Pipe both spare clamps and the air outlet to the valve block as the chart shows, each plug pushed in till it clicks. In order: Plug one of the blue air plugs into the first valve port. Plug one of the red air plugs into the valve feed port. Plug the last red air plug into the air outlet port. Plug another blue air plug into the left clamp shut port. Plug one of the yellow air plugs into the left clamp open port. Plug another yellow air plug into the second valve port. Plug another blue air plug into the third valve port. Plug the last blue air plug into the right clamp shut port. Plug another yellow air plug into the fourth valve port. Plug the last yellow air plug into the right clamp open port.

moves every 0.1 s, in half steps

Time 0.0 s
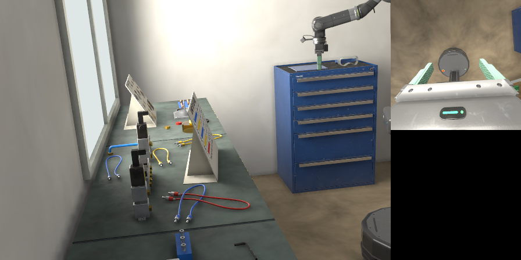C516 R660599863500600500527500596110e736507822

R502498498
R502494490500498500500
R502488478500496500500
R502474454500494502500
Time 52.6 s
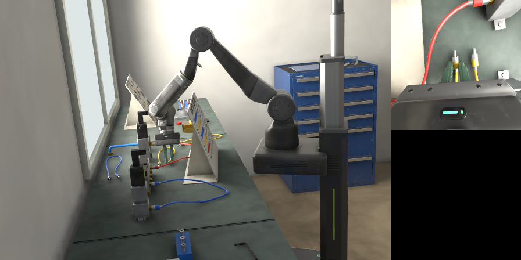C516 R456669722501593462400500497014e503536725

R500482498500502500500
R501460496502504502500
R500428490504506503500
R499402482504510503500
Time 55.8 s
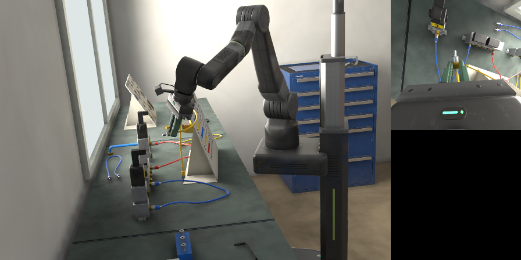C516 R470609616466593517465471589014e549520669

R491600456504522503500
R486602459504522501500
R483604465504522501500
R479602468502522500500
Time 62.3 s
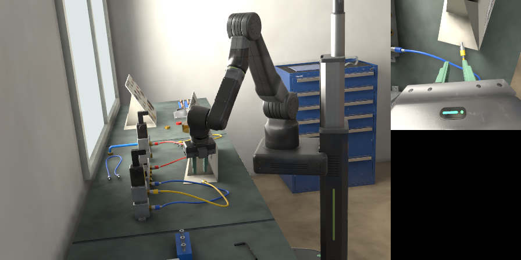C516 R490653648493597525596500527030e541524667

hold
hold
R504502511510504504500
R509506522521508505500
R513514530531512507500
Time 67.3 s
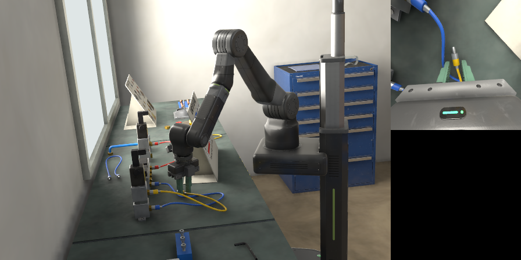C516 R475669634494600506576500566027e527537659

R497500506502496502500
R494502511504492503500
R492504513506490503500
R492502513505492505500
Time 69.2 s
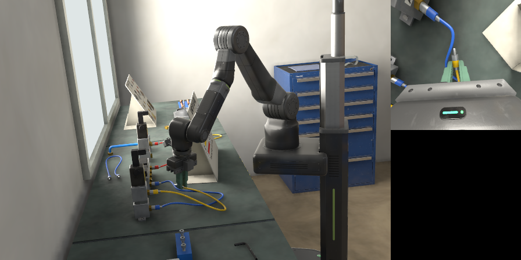C516 R473662637491599510568499573013e529533663

R470426509509472491500
R447448514516464486500
R428468521521464483500
R422482530525468484500
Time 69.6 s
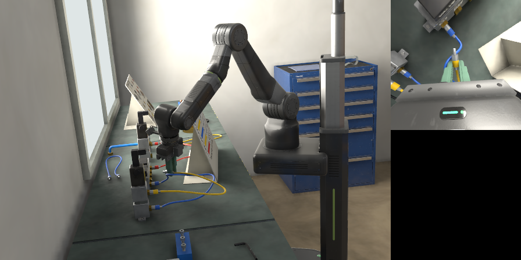C516 R465650639496598517551488585013e526534666

R446502546524462490500
R478518559519454495500
R504530565514450502500
R516538563511450506500
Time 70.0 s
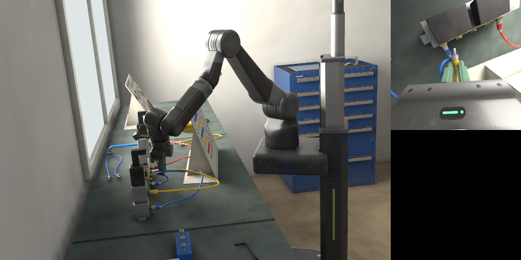C516 R456653651493595532517470594013e521537666

R516544553507456505500
R507548542504466503500
R498540526502480502500
R492528511502490502500
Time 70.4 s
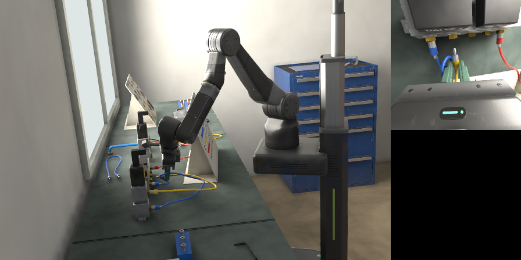C516 R458661660483593532494466594013e520537667

R495514505
hold
hold
hold
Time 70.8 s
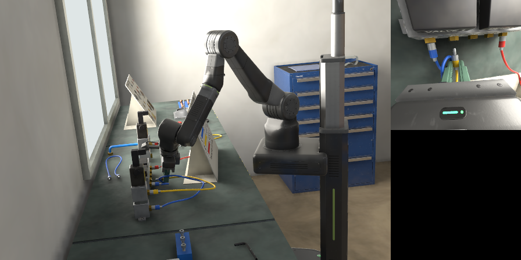C516 R456664661481593532492466594013e519538667

R494498499
R488496498
R486498500
R484498499
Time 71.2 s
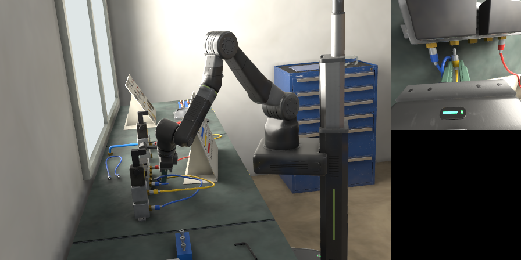C516 R454664660481593533492466594013e518539667

R484498499
R484500499
R482500499
R478498498
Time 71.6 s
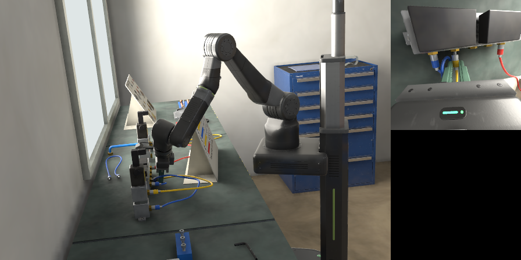C516 R451663660482593533492465593013e517540667

R474500498
R474500498497498504500
R476500498
hold
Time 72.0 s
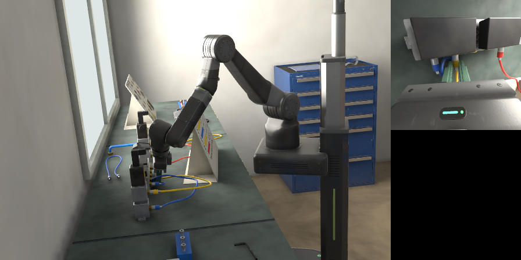C516 R449663660483593533492466594013e515542667

hold
R492498499
R498498500499498504510
R500498500
hold
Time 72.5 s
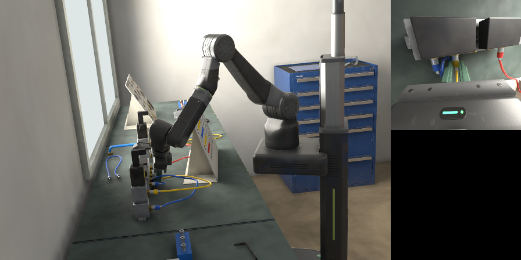C516 R449664660482593532491466594013e516541667

hold
hold
hold
R498496502
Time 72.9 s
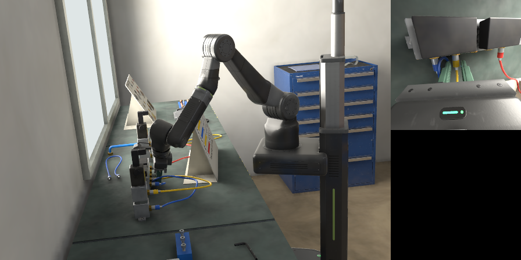C516 R449664660481593532491466594023e516541667

R498488500
R498478498
R500466498
R502456500
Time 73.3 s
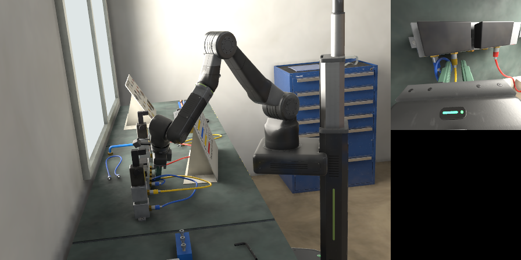C516 R449658659481593532491466594023e518539668

R501452504
R501452508
R500454512
R500458514
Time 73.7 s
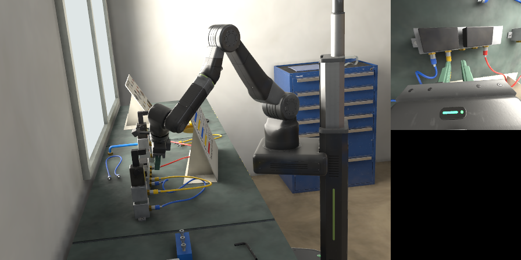C516 R449648661481593532491466594023e522533671

R500470512
R501482508
R501490504
hold
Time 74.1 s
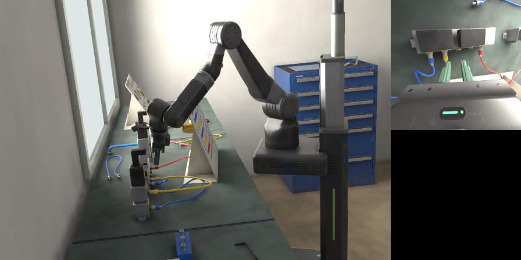C516 R449645662481593532491466594023e523531674

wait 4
R504498503
hold
hold
hold
R496486499500498500507
